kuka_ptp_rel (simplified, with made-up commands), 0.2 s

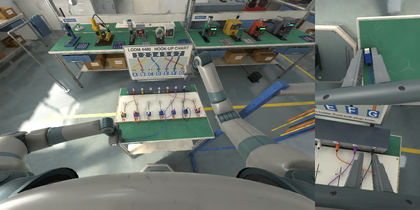R joints 42 18 -23 95 23 -98 21, 762 -229 1061, 50 3 -87, 7 -100 0, 19. L joints 34 54 -79 123 44 -78 170, 363 272 815, 0 0 -100, 99 17 0, 19. Torso joints 880. Base. Head 0 54. Camera 128 1 1594, 58 0 -82, 0 -100 0

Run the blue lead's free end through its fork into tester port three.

; hold
